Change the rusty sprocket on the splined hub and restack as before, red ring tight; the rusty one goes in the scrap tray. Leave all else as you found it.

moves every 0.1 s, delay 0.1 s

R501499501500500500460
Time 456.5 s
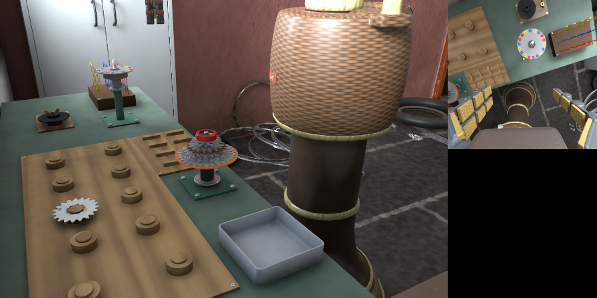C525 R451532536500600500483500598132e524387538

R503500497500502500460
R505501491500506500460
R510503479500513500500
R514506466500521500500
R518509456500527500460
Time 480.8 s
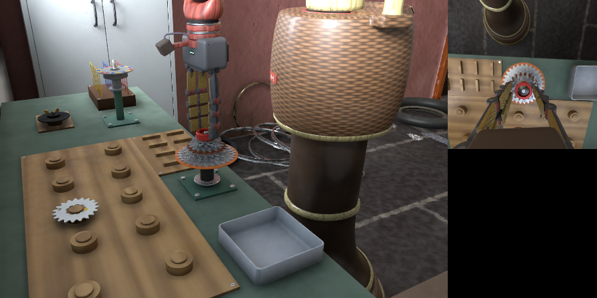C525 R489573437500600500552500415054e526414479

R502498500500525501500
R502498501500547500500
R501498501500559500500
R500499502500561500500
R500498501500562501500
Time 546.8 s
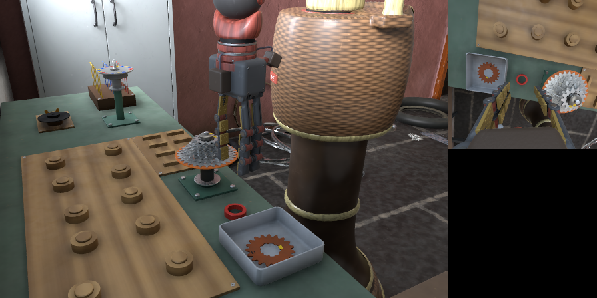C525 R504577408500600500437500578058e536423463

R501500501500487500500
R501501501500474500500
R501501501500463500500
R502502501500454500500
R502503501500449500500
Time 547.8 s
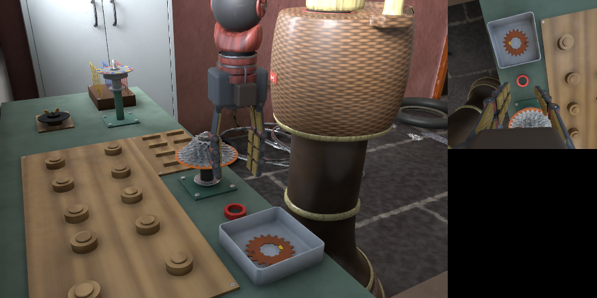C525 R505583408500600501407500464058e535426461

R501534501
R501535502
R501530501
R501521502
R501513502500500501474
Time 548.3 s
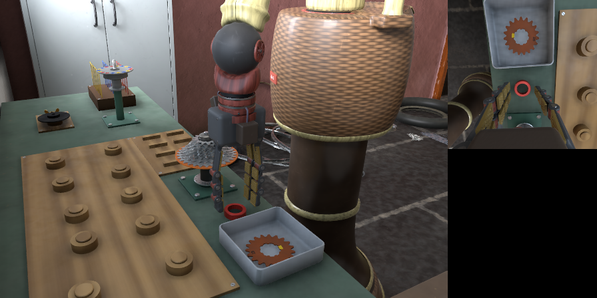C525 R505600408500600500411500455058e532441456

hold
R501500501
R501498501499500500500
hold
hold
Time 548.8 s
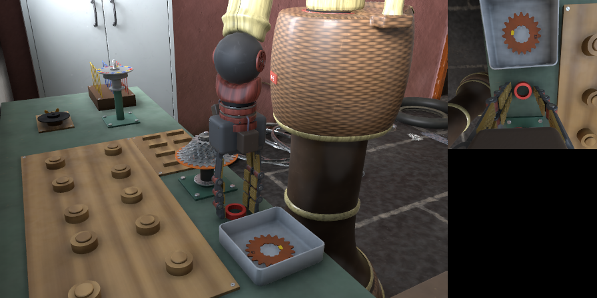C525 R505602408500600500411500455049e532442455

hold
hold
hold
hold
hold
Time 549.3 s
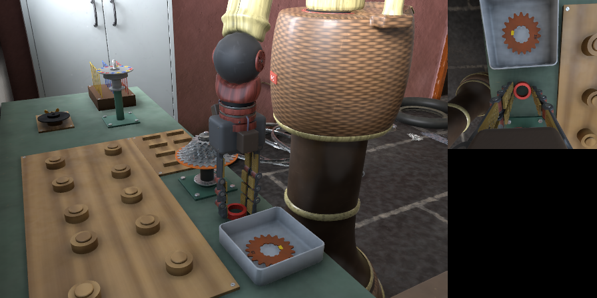C525 R505602408500600500411500455042e532442456

hold
R500491501
R500483501
R501468501
R502456502
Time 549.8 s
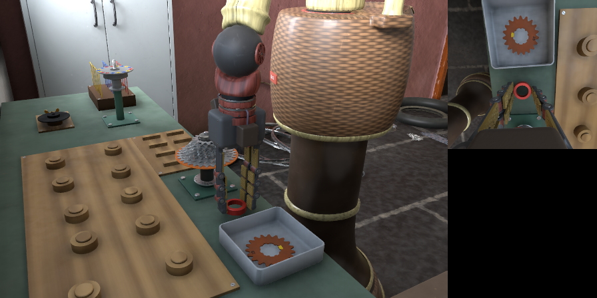C525 R505596408500600500411500455042e533437457

R501445501
R500442503501497500500
R496443509501487500500
R492448516501474500500
R488465525501460499500
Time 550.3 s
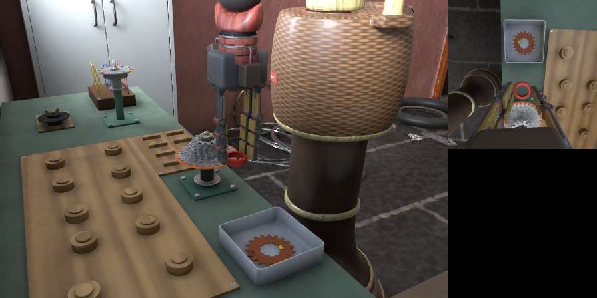C525 R503569411499600499420499440042e537417468

R486482531501451499500
R484495533501447500500
R484497533500446500500
R485498532500446500500
R486498533500447500500
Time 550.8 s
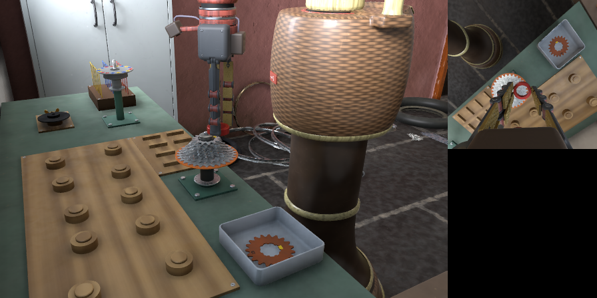C525 R495565427501600500499500400042e532411477

R487499529500453501500
R490502524500462501500
R494509514501477501500
R498514506501490500500
R501514501
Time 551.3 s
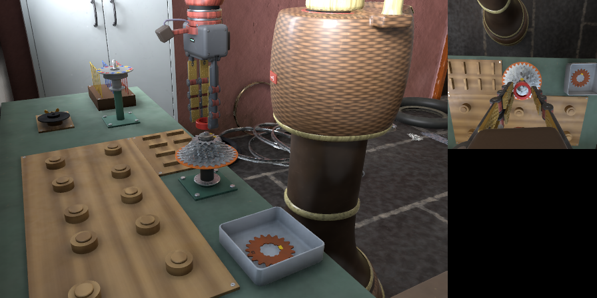C525 R490569436500600500552500414042e528412480

R501510501
R501506501
R501505502
R501502500
hold
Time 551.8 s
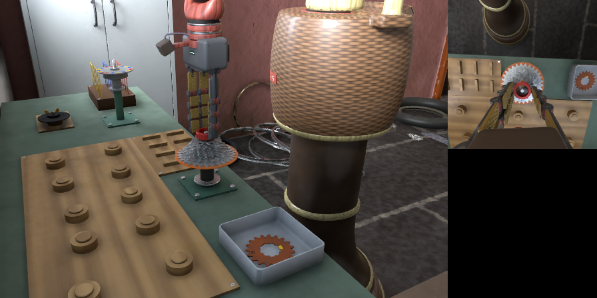C525 R490573436500600500552500414042e527414479

hold
R501501500500524500500
R501501500500549500500
R501501501500561501500
R501501501500562501500
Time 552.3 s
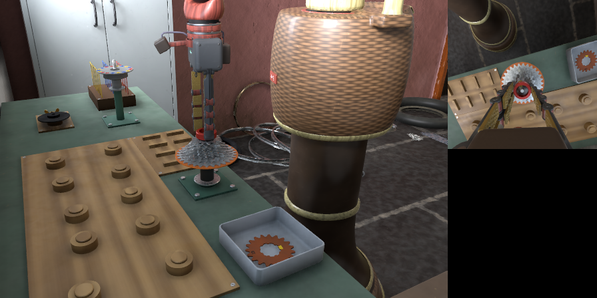C525 R490573436500600500501500400042e527415479

R501501501500563500500
R501501501500563500500
R501501501500563500500
R502501501500562500500
R502501501499562500500
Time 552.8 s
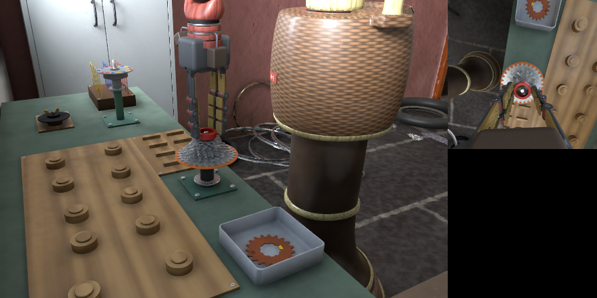C525 R490573436500600500412500453042e527415479

R502501501499563500500
R502501501500563500500
R502501501500563500500
R502501501500563500500
R502501501500563500500
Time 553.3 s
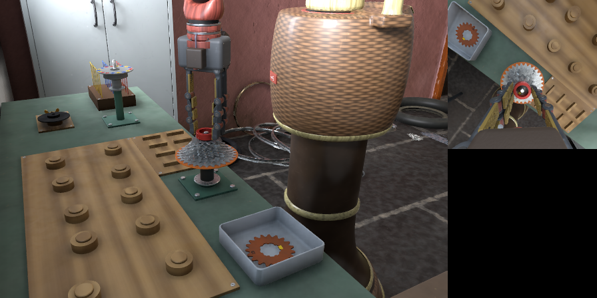C525 R490573436500600500418500557042e527415479

R502501501500562501500
R502501501500562501500
R502501501500563500500
R502501500500563500500
R502501500500563500500
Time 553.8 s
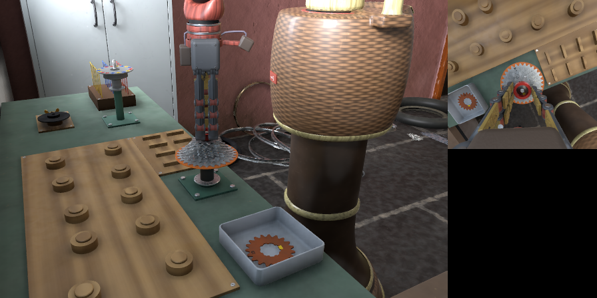C525 R490573436500600500513500599042e527415479

R502501500500562500500
R502501500500562500500
R502501500500563500500
R502501500500563500500
R502501500499563500500
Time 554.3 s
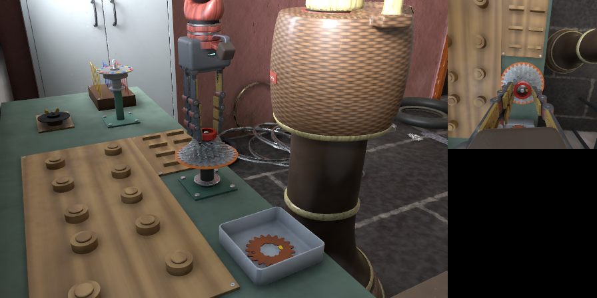C525 R490573436500600500594500534042e527415479

R502501500499563501500
R501501500500559500500
R501499500500538500500
R501497500
R502496500499503500500
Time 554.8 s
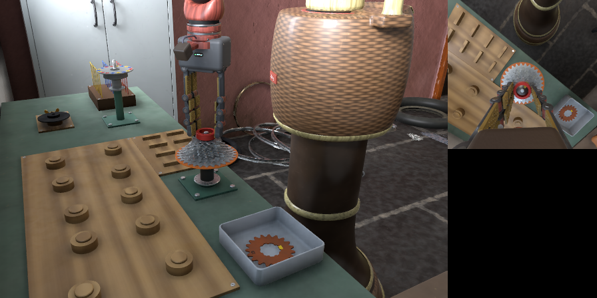C525 R490573436500600501591500459042e527415479

hold
hold
R501496500499500500512
hold
hold
hold
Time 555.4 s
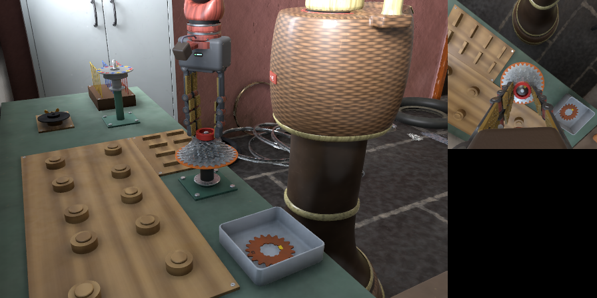C525 R490573436500600500591500458042e527414479

hold
hold
Re496500493
hold
R501499502500497500500
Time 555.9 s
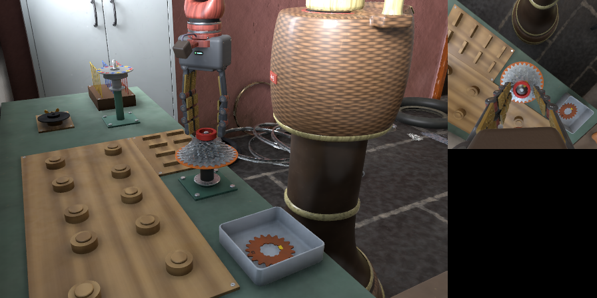C525 R490572436500600500591500458054e527414479

R501499502500476500500
R501498501500453500500
R501498501500441500500
R501498501500439500500
R501498501500438500500
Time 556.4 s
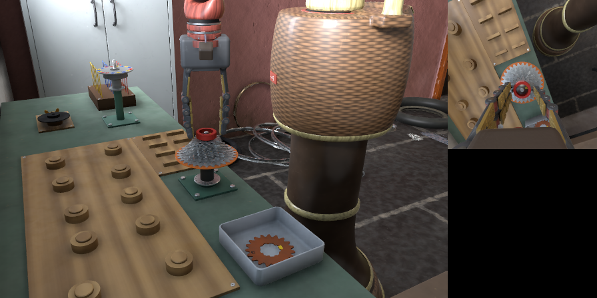C525 R490572436500600500598500521054e527414479

R501498501500438500500
R501499501500438500500
R501499502500439500500
R501498501500439500500
R500498501500438500500
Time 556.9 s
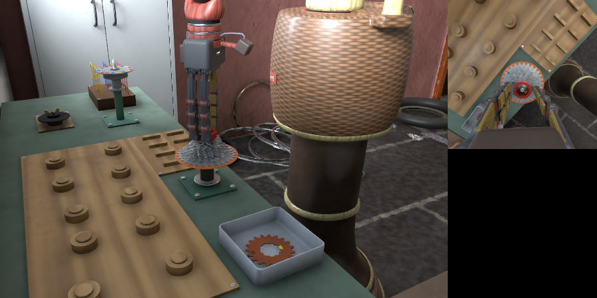C525 R490573436500600500515500599054e527414478

R500498501500438500500
R501499502500438500500
R501498501500438500500
R501498501500438500500
R501498501500439500500
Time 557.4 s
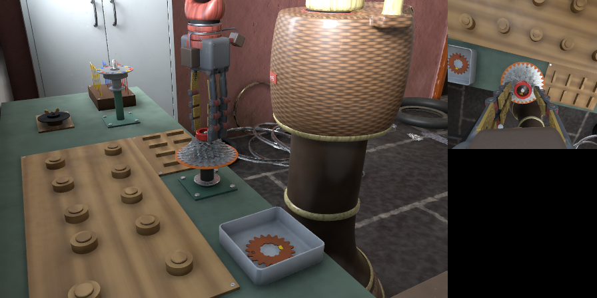C525 R490573436500600500419500558054e527414478

R501499502500439500500
R501499502500438500500
R501499501500438500500
R501498501500438500500
R501498501500438500500
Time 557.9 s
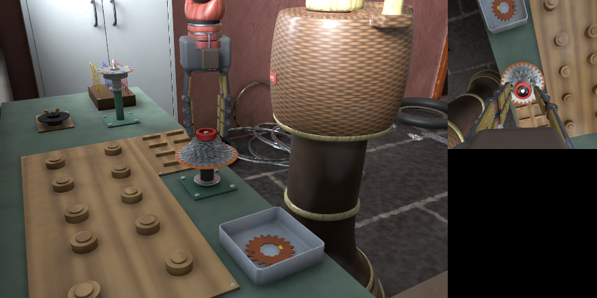C525 R490573436500600500411500455054e527414478

R500498501500439500500
R501499501500439500500
R501499501500438500500
R501498501500438500500
R501498501500438500500
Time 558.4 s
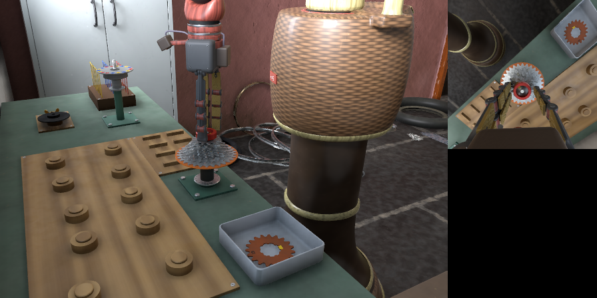C525 R490573436500600500499500400054e527414478

R501498501500442500478
R501498502500463500500
R500498501500485500500
hold
hold
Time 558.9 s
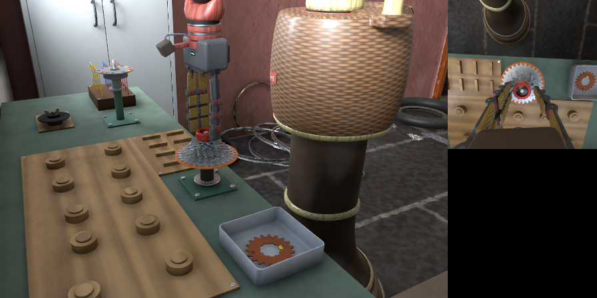C525 R490573436500600500552500415053e527414478

hold
hold
hold
hold
hold
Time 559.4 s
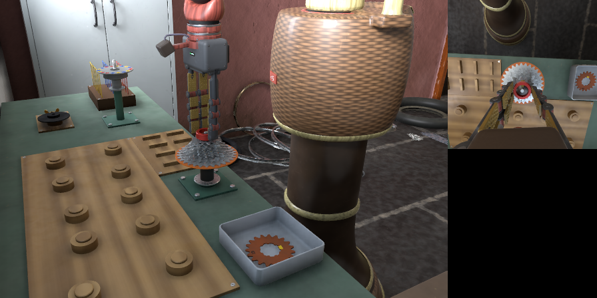C525 R490573436500600501552500415042e527414478

R501498501499504500500
R501498501499525500500
R501498501499547500500
R502498501499559500500
R502498501500562500500
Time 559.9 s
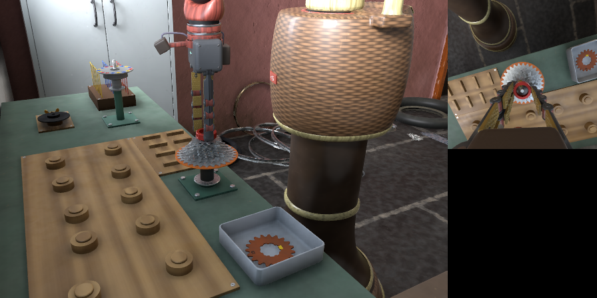C525 R490573436500600500511500401042e527414478

R502498501500562500500
R502498501499562500500
R502498501499562500500
R502498501500562500500
R502498501500562501500
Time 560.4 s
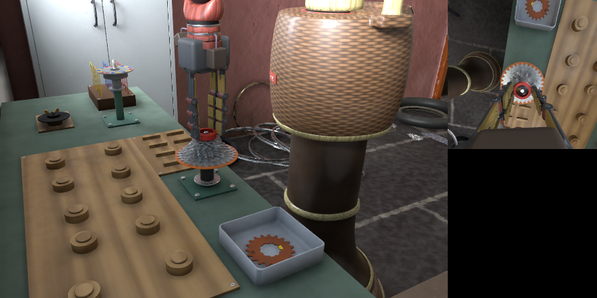C525 R490573436500600500411500454042e527414478

R502498501500562501500
R501498501499562501500
R501498501499562501500
R501498501499562501500
R501498501500562500500
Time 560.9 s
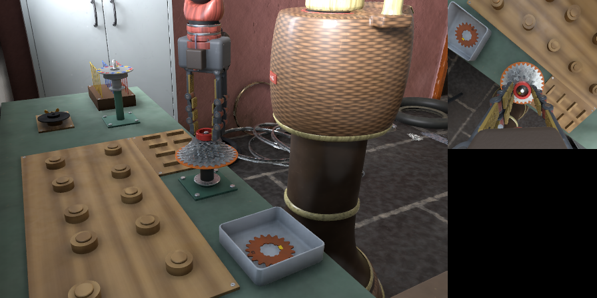C525 R490573436500600500418500558042e527414478

R501498501500562500500
R501498501500562500500
R501498501500562501500
R501498501500561501500
R501498501500561500500
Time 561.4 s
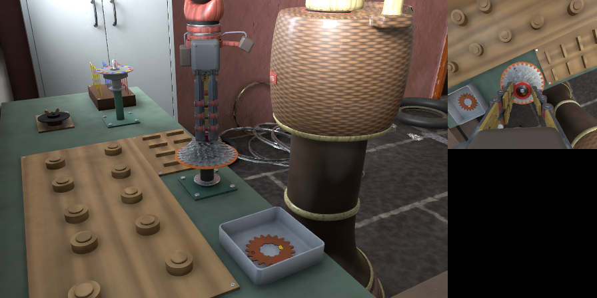C525 R490573436500600500514500599042e527414478

R501498501500562500500
R501498501500562500500
R501498501500562500500
R501498501500562500500
R501498501500562500500
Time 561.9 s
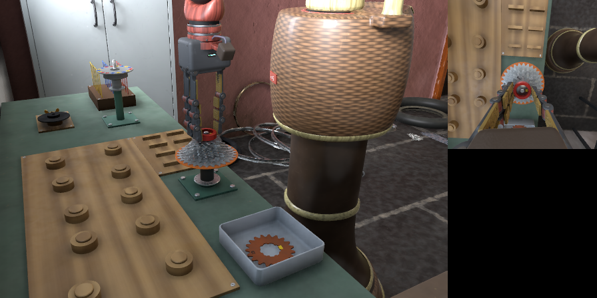C525 R490573436500600500594500533042e527414478

R501498501500562500500
R501498501500558500500
R501498501500538500500
hold
hold
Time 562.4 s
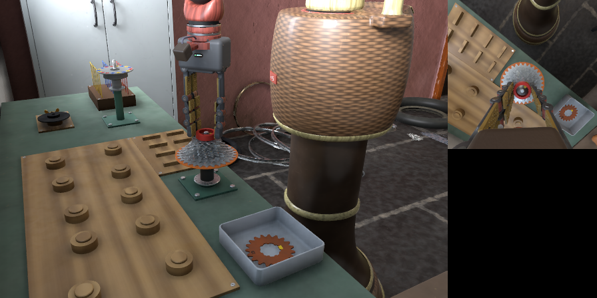C525 R490573436500600500591500458042e527414478

hold
R501498501500500500512
hold
hold
hold
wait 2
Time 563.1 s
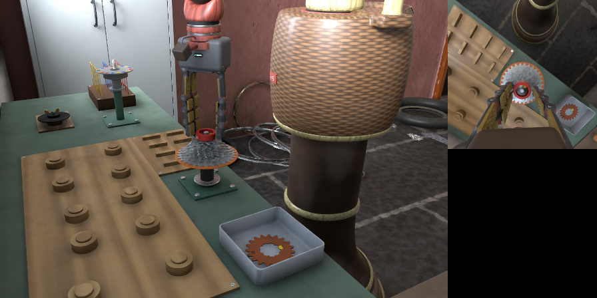C525 R490573436500600500591500458054e527415478

R501498501500487500500
R501498501500464500500
R501498501500446500500
R501498501499439500500
R501498502499438500500
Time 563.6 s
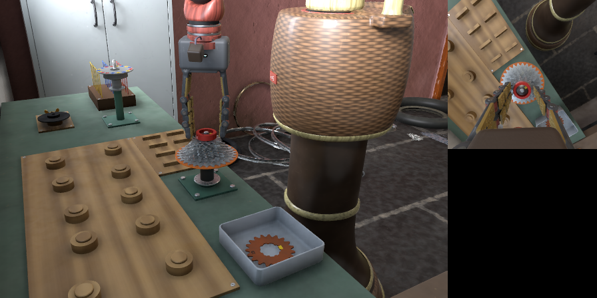C525 R490573436500600500600500500054e527415478

R501498502500438500500
R501499502500438500500
R501499501500438500500
R501499501500438500500
R501498501500439500500
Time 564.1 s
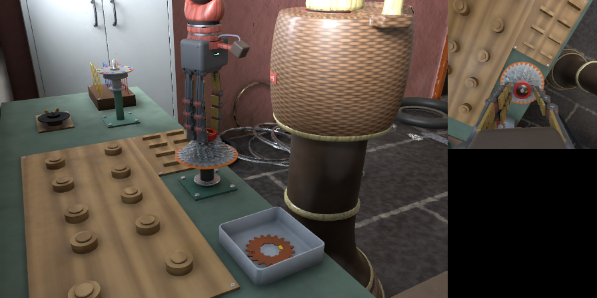C525 R490573436500600500546500589054e527414478

R501498501500439500500
R500498501500438500500
R500498501500438500500
R501498501500438500500
R501498501500438500500
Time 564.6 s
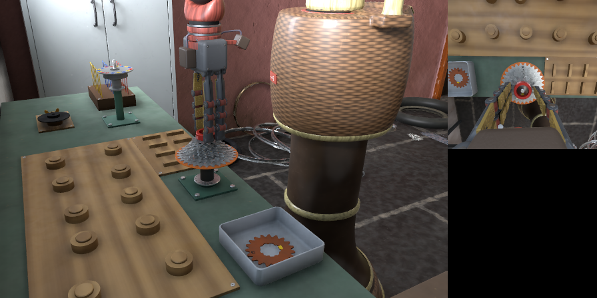C525 R490573436500600500434500575054e527415478

R501498501500438500500
R501498502500439500500
R501498502500439500500
R501498501500438500500
R500498501500438500500
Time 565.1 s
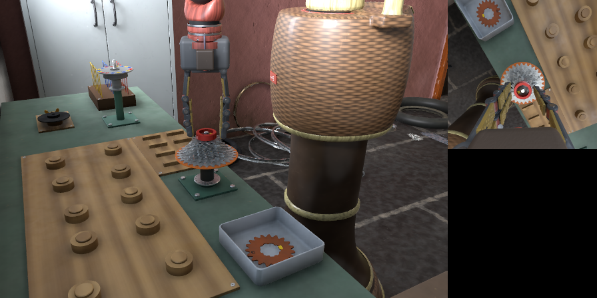C525 R490573436500600500403500475054e527414478

R501498501500438500500
R501498501500439500500
R501498501499439500500
R501498501499438500500
R501499501500438500500
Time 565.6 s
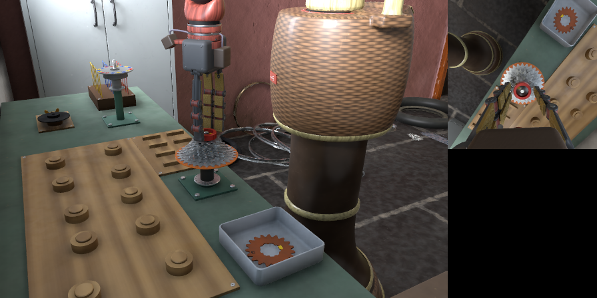C525 R490573436500600500477500403054e527414479

R501499501500438500500
R501498501500452500478
R500498501500475500500
hold
R501498502
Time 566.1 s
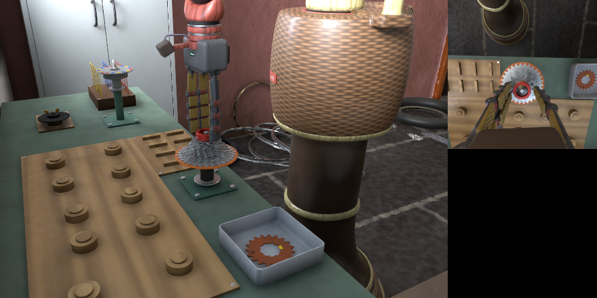C525 R490573436500600500552500414052e527415478

hold
hold
hold
hold
R501498501
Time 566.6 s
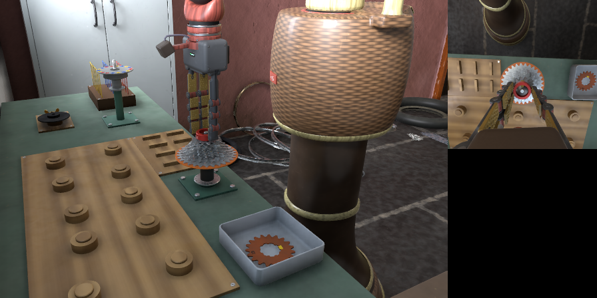C525 R490573436500600500552500414042e527414478

hold
R501498501500513500500
R501498501500536500500
R501498501500554500500
R501498501500561501500
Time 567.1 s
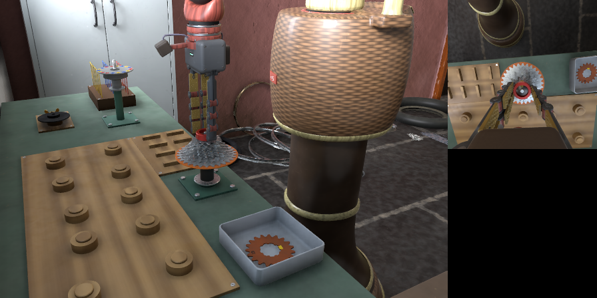C525 R490573436500600500522500402042e527415478

R501498501500562501500
R501498501500562500500
R501498501499562500500
R501498501499562500500
R502498501499561500500
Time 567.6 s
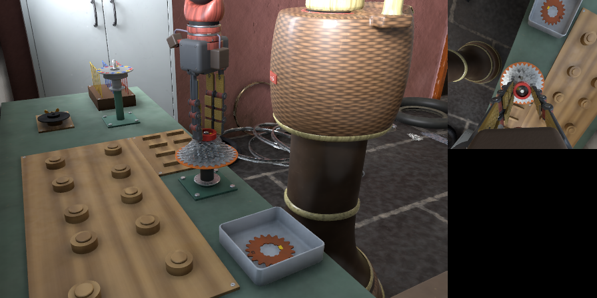C525 R490573436500600500423500436042e527415478

R502498501499561500500
R502498501500562500500
R502498501500562500500
R502498501500562500500
R502498501499562501500
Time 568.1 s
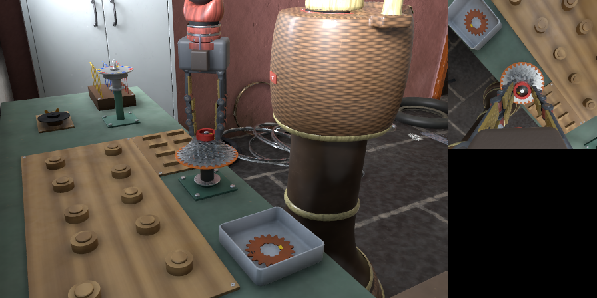C525 R490573436500600500408500538042e527415478

R502498501500562501500
R502498501500562500500
R502498500500562500500
R501498500500562500500
R501498500500562500500
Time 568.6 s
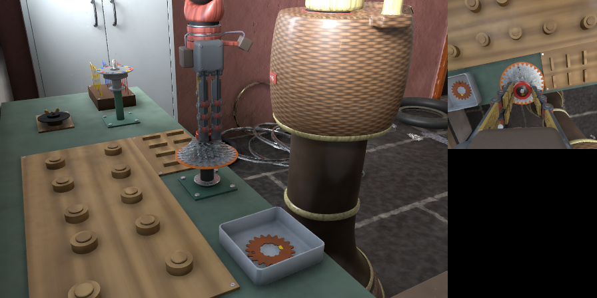C525 R490573436500600500492500600042e527415478

R501498500500562500500
R501498500500562500500
R501498500500562500500
R501498500500562500500
R501498500500562500500
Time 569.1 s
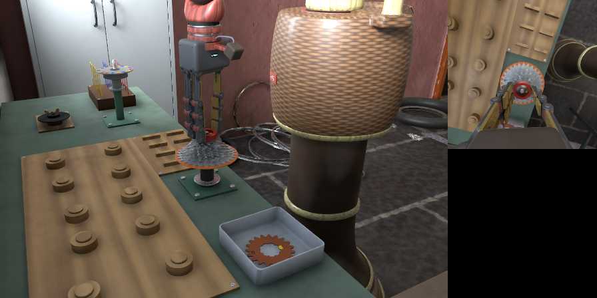C525 R490574436500600500578500562042e527415478

R501498501500562500500
R501498501500562500500
R501498501500549500500
R501498501500525500500
R501498501500507500500
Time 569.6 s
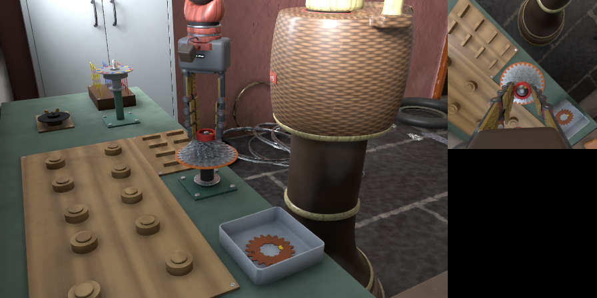C525 R490574436500600500592500460042e527415478

hold
hold
R501498501500500500512
hold
hold
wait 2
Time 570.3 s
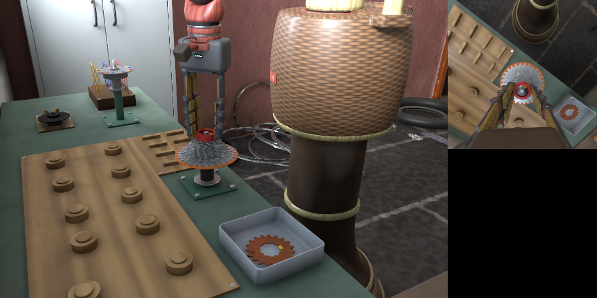C525 R490573436500600500591500458046e527415478

hold
hold
hold
R501498501500487500500
R501498501500464500500
R501498501499446500500
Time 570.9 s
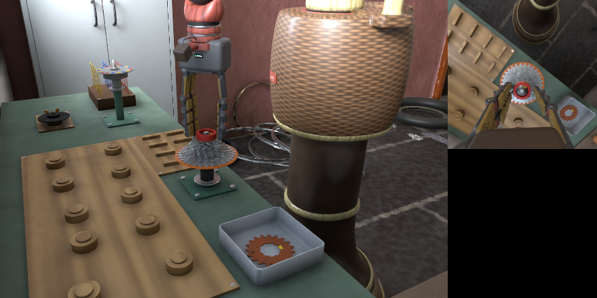C525 R490573436500600500595500470054e527415478

R501498501499439500500
R501498502500438500500
R501498502500438500500
R501498501500438500500
R500498501500438500500
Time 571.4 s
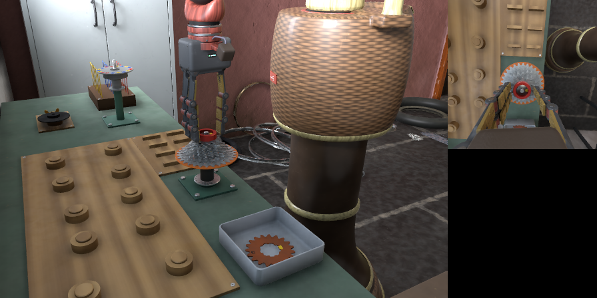C525 R490573436500600500579500561054e527415479

R500498501500439500500
R501499501500439500500
R501499501500438500500
R501498501500438500500
R501498501500438500500
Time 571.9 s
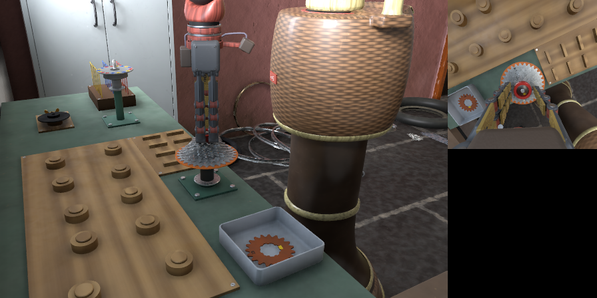C525 R490574436500600500471500596054e527415478

R501498502500438500500
R501498502500438500500
R500498501500439500500
R501498501500439500500
R501498501500438500500
